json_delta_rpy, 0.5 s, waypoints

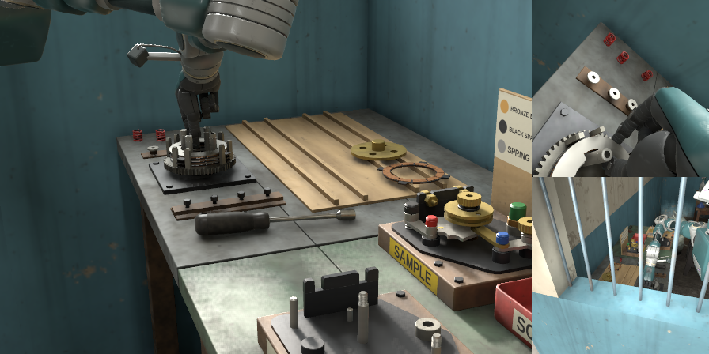R 338 -57 51, 4 -2 -100, 27 96 -1, 6, tips 17 31 125, 17 59 126, 7 45 63, -10 43 56, -22 42 50. Base. Camera -208 -1208 411, 49 81 -33, 85 -52 -3

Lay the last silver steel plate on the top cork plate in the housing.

{"arm": {"position": {"x": 0.0, "y": 0.0, "z": 0.4}, "grip": 0.08, "thumb": {"thumb_x": -0.1, "thumb_y": -1.0, "thumb_z": 0.0}, "index": {"index_x": -0.3, "index_y": 1.2, "index_z": 0.1}, "middle": {"middle_x": 0.0, "middle_y": -0.7, "middle_z": -0.3}, "ring": {"ring_x": -0.3, "ring_y": -0.6, "ring_z": 0.6}, "little": {"little_x": 0.4, "little_y": 0.0, "little_z": 0.0}}, "base": {"forward": -0.1, "left": 0.2, "turn_left": 0.0}}
